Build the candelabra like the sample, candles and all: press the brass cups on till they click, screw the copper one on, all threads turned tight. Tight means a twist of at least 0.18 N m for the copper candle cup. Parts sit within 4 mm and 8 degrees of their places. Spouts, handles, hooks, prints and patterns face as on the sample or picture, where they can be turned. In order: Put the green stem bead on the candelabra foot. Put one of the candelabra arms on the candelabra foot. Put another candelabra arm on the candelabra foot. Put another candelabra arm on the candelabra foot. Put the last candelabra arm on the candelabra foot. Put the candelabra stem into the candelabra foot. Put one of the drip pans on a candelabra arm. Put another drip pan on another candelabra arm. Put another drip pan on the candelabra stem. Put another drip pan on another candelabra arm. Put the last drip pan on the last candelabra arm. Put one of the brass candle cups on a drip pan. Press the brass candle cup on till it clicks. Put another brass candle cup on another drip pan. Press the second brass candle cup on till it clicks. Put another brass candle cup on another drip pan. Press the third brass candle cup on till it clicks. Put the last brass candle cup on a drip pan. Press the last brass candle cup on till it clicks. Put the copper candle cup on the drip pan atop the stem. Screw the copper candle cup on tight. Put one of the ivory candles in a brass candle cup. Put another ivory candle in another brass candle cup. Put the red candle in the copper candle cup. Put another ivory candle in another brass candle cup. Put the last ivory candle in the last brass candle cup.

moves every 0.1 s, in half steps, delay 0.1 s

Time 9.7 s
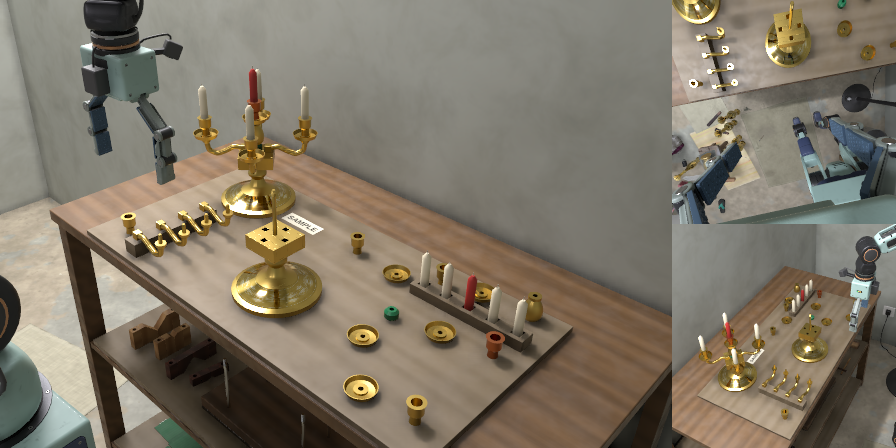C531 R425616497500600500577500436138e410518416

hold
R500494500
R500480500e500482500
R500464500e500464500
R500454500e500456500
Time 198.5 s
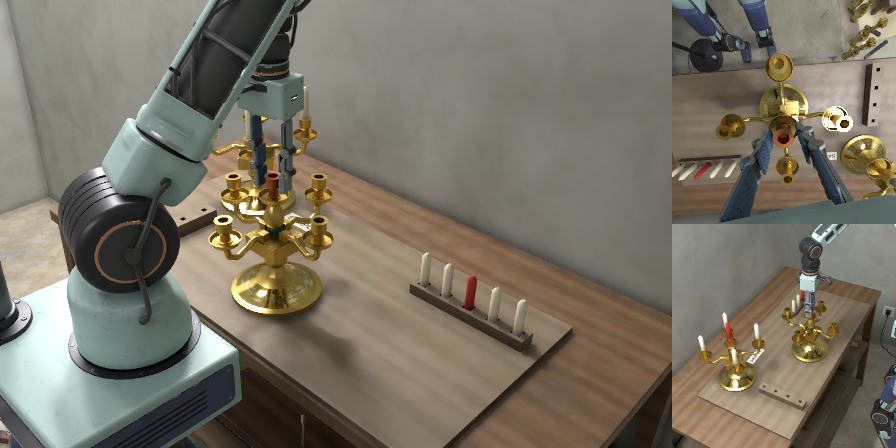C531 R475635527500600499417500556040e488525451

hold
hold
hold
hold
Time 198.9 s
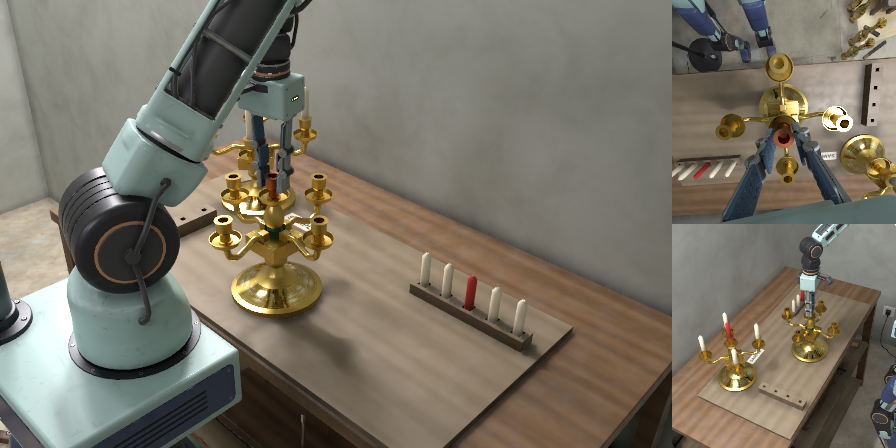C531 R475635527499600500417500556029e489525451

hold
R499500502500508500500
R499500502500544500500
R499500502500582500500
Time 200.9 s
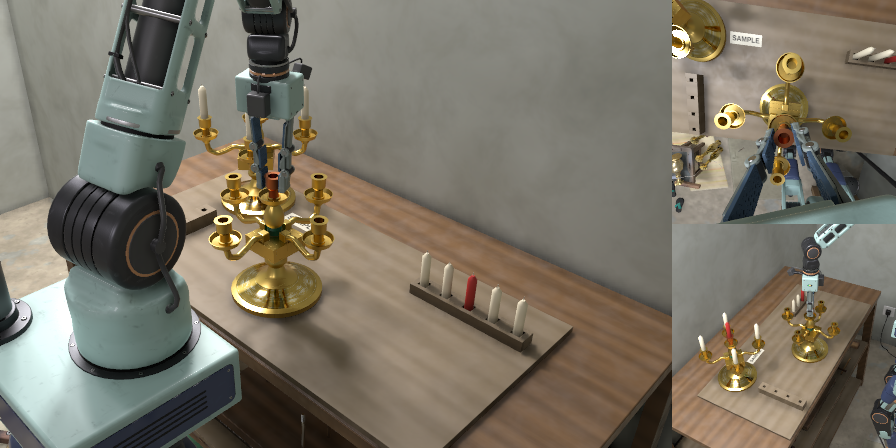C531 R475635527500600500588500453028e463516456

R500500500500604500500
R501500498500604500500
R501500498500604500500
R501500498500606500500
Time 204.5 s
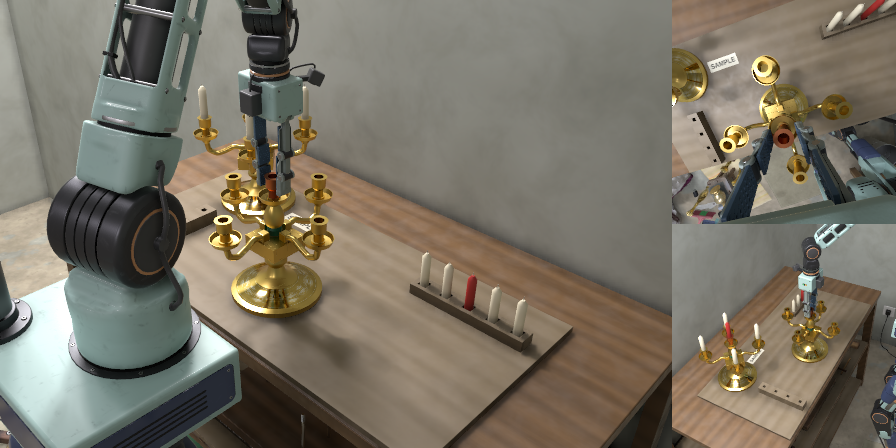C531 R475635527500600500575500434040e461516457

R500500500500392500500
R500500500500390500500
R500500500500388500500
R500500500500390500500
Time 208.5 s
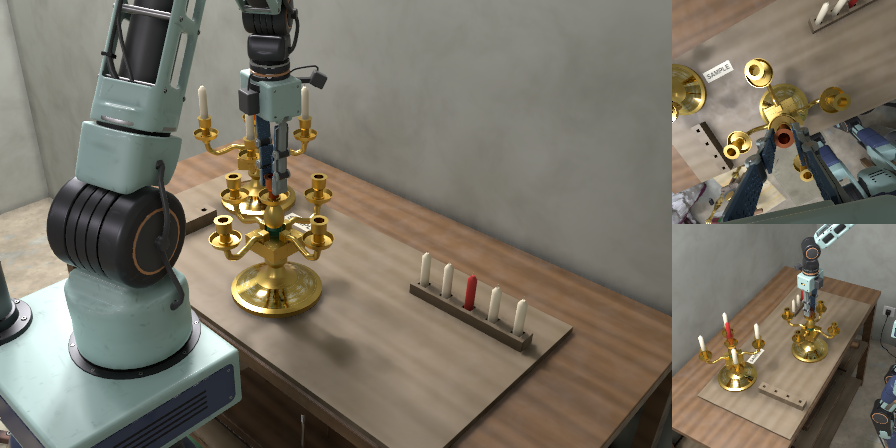C531 R475635528499600500549500413028e460515457

R501500498498602499500
R501500498498582499500
R500500500501544498500
hold
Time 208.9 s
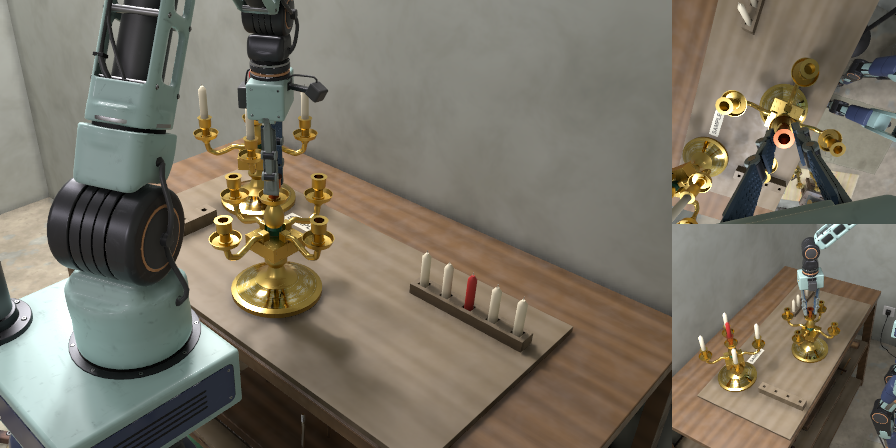C531 R475635527499600499482499402029e456515459

hold
R500500500500544500500e500500500
R500500500500590500500
R500500500500608500500
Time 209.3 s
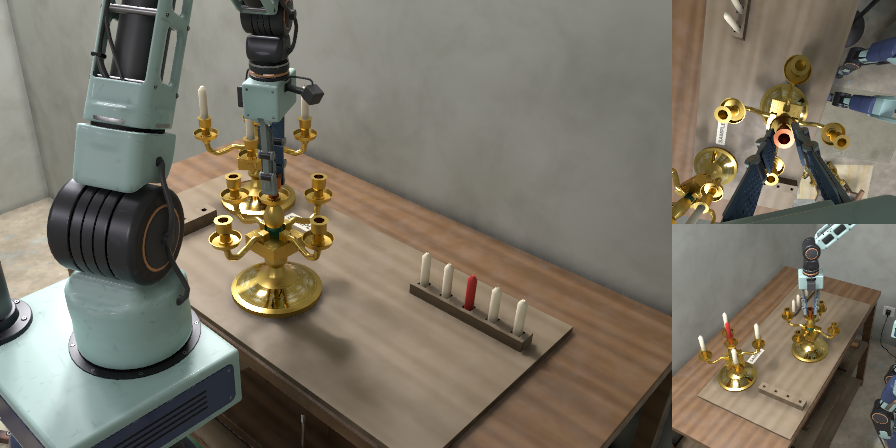C531 R475635527500600500465500406028e455515458

R500500500500602500500
R501500498500566500500
R501500498500526500500
hold
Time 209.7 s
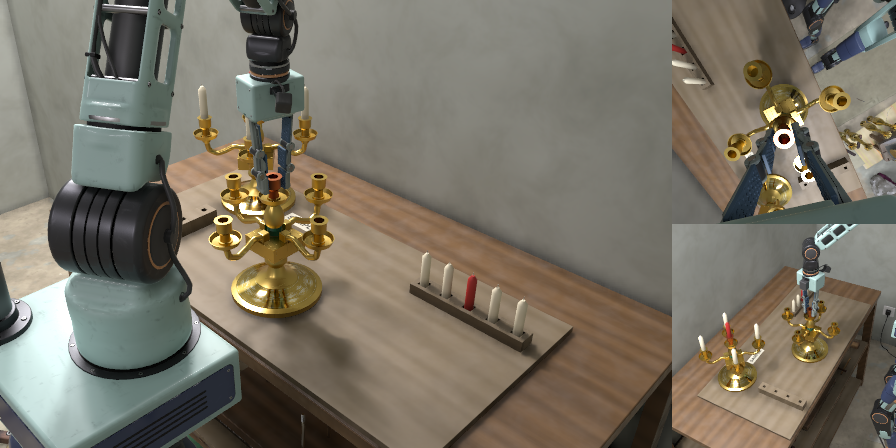C531 R475635527499600500415499447028e452515460

hold
R502500501500536500500
R502500501500572500500
R502498501501586498500
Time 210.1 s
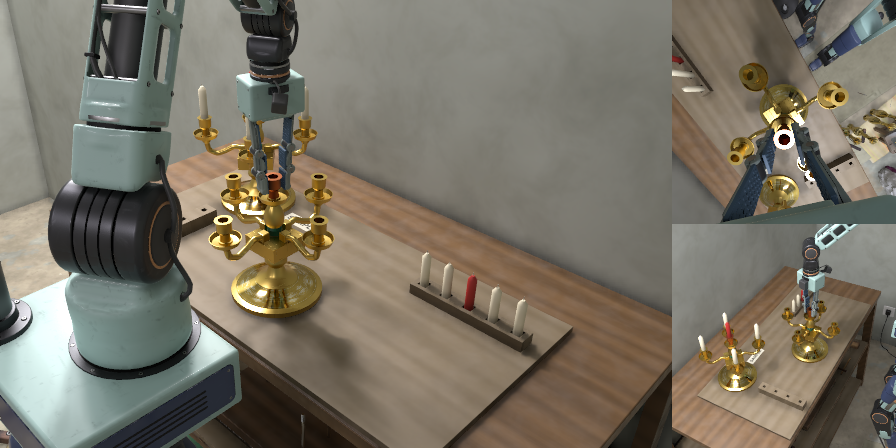C531 R475635527499600500409499458028e452515460

R502498501501584498500
R502498501500554500500
hold
hold
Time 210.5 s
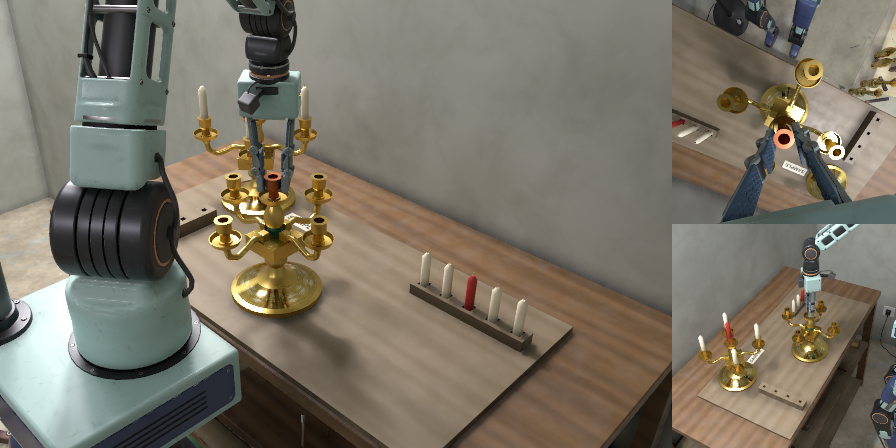C531 R475636527499600500400499509028e449515461

hold
R501498498500502500515
hold
hold
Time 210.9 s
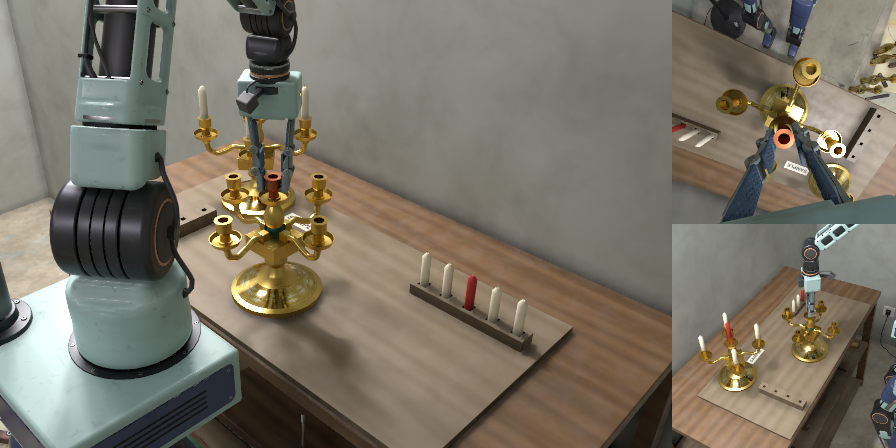C531 R475635527499600500401499511031e448515461

R500500500
hold
hold
R500492500
R500478500
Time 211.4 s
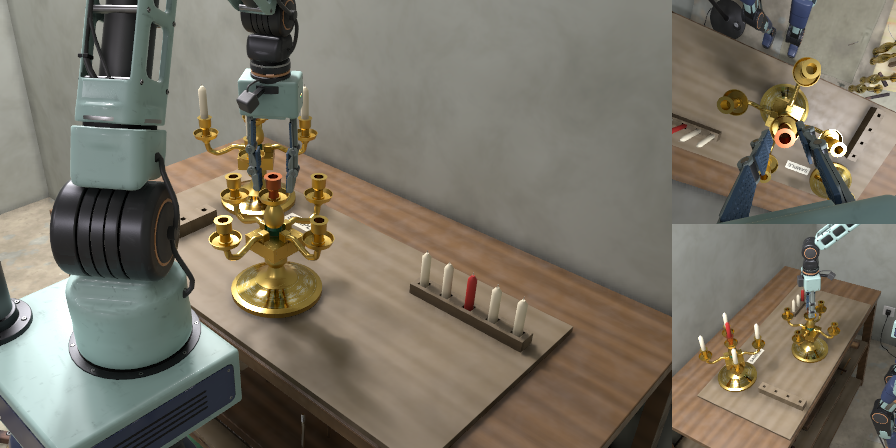C531 R475635527499600500401499512043e449515461

R500466500500498500500
R500462500500496500500
R507458501500490500492
R518452500500482500500
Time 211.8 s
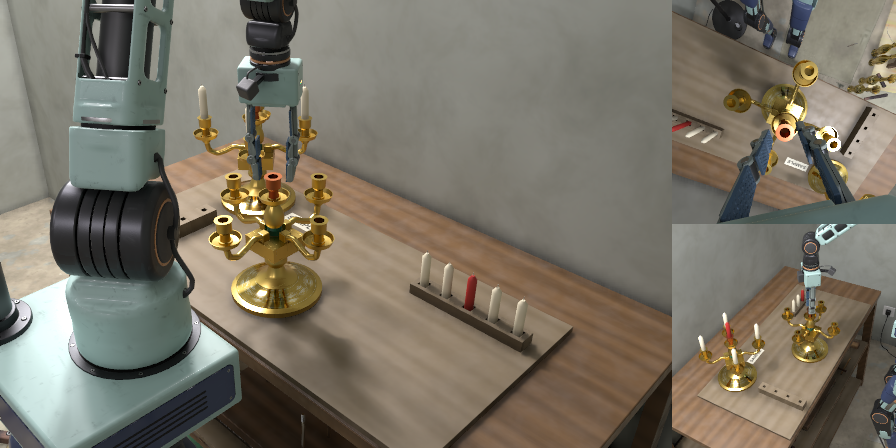C531 R475629527499600500401499510043e448514457

R538466498498474499500
R561498499498470499500
R577528502500468500500
R585544501500466500500
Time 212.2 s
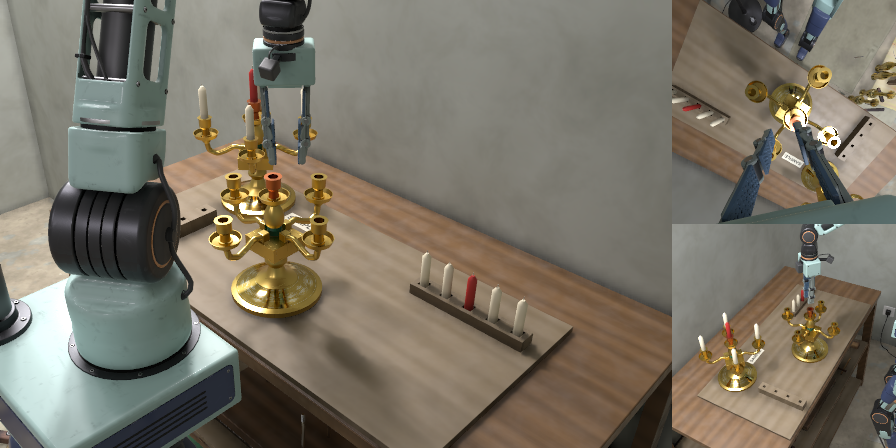C531 R483623527500600500400500493035e451513456

R584548500500464500500
R584552500500464500500
R584552500500464500500
R584552500501462498500
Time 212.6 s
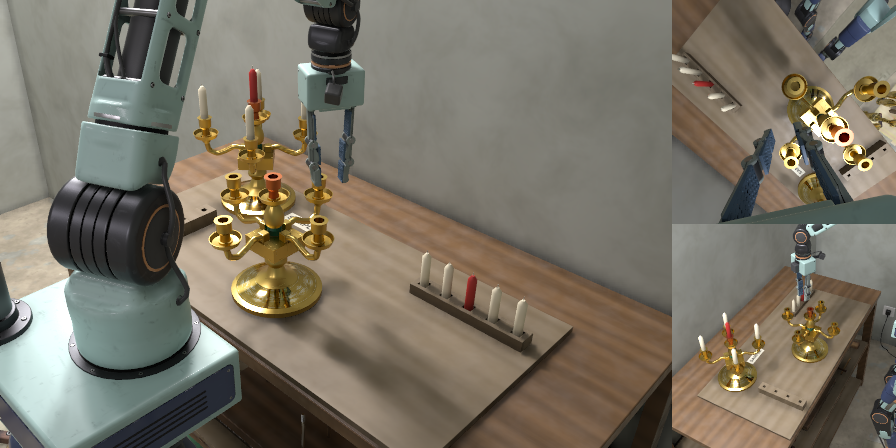C531 R501633527499600499406499467035e460519464

R584550500501462498500
R584550500501464498500
R587552500503464500500
R585552498503462500500
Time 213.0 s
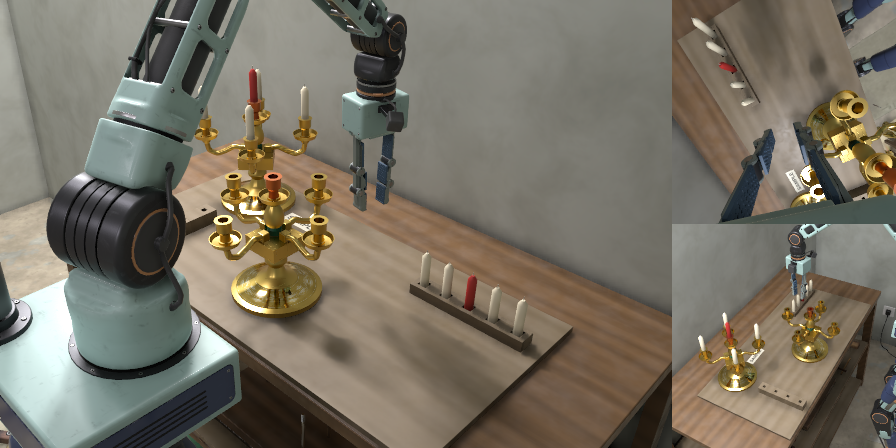C531 R519644527499600499418499442035e473527469

R585552498500462500500
R581550500500464500500
R567550501501468498500
R544552501503472497500
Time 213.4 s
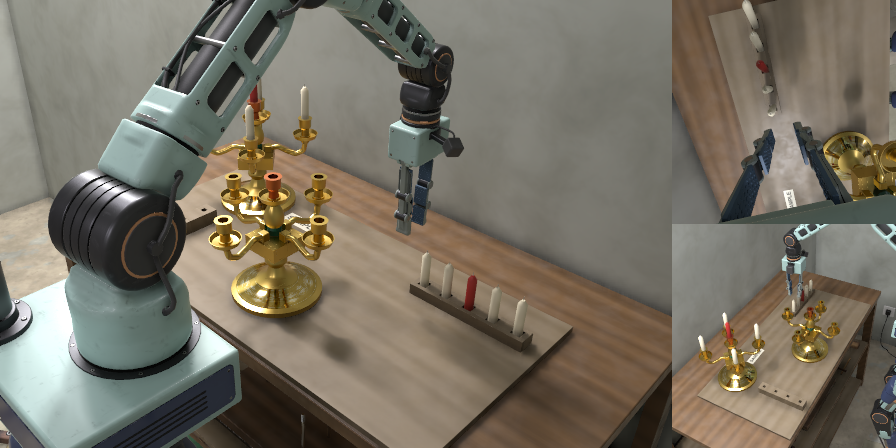C531 R537655526498600499437499422036e487539473

R520544501501480498500
R506530500
R501516498501498498500
hold
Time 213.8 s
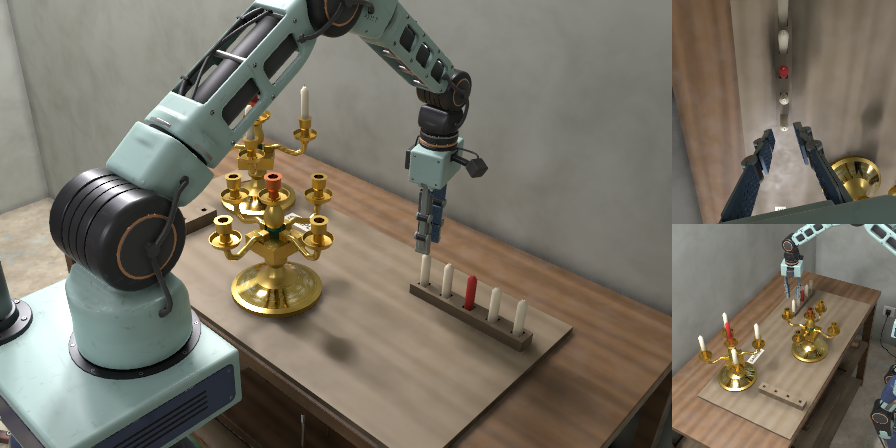C531 R544664526499600500450499414035e493546474

hold
hold
hold
hold
R500516500
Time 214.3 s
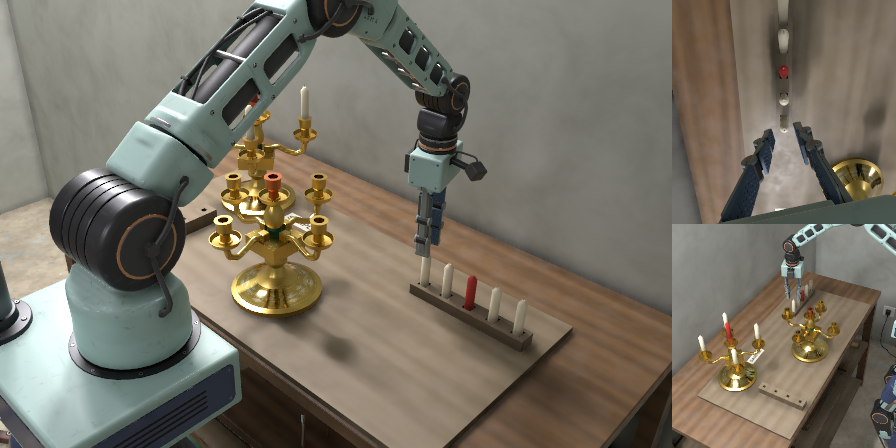C531 R544665526500600500450500414035e493546474

R501536498
R501550498e516528509
R500554500e516530509
R500542500e511524509
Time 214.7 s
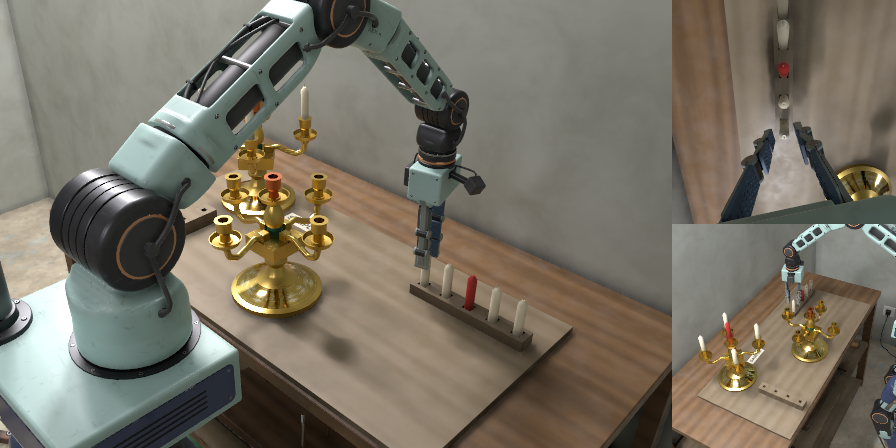C531 R544673526499600500450500414035e495550475

R499528502e505516507
Re503508503
R500504500
hold
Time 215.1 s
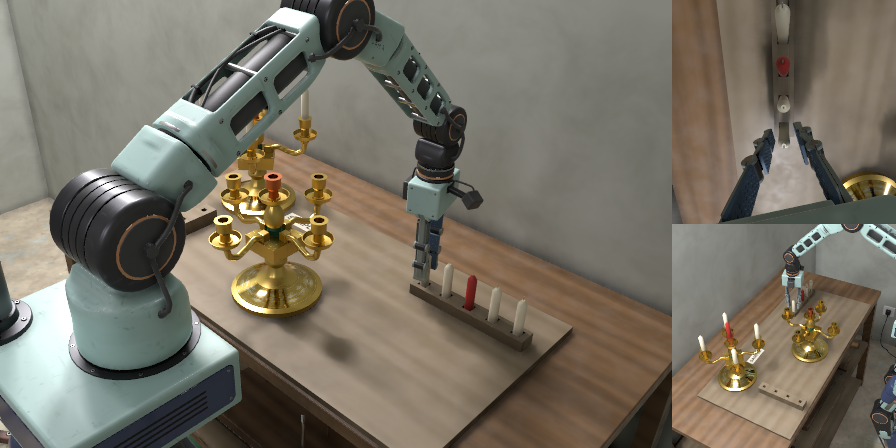C531 R544678526500600500450500414035e496554477

hold
R500500500500498500472
hold
hold
